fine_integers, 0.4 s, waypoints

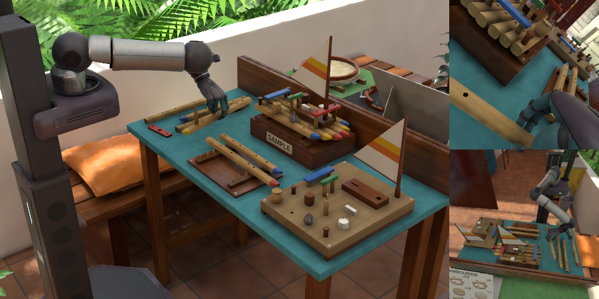R 570 28 67, 0 0 -100, 15 -99 0, 19, tips 15 30 124, 24 65 125, 6 65 125, -10 40 59, -21 40 53. Base. Camera -476 -1471 986, 50 70 -50, 80 -59 -3
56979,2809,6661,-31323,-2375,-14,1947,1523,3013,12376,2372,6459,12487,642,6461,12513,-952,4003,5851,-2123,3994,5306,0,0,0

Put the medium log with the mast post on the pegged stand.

51257,-6629,9257,-29577,-10544,-46,491,1598,4338,11951,2293,5875,12334,621,5785,12229,-1051,4157,5593,-2107,4053,5204,-11,-54,1
